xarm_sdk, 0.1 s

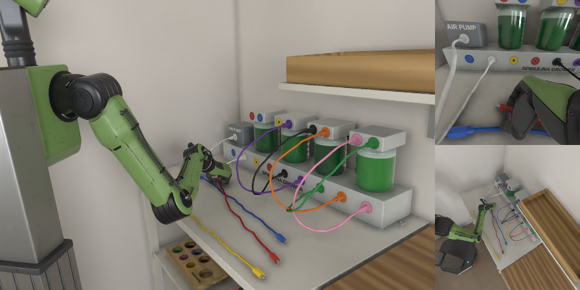R 545 -343 -1, 45 23 -86, 46 -89 0, 3, tips 18 33 107, 18 57 108, 7 44 69, -10 41 61. Base. Camera -635 -637 508, 93 23 -28, 22 -97 -6
arm.set_servo_cartesian([544.5, -342.9, -1.1, -179.9, -30.2, 27.5])
arm.set_gripper_position(24)
arm.move_thumb(18.0, 32.8, 106.6)
arm.move_index(18.3, 57.3, 108.2)
arm.move_middle(6.7, 43.7, 69.2)
arm.move_ring(-9.9, 40.6, 61.2)
base.move(0.0, 0.0, 0.0)

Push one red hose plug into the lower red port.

arm.set_servo_cartesian([544.4, -344.5, 1.6, -180.0, -30.2, 27.5])
arm.set_gripper_position(0)
arm.move_thumb(19.1, 45.2, 100.0)
arm.move_index(21.1, 43.8, 100.8)
arm.move_middle(6.7, 43.7, 66.7)
arm.move_ring(-9.9, 41.0, 60.0)
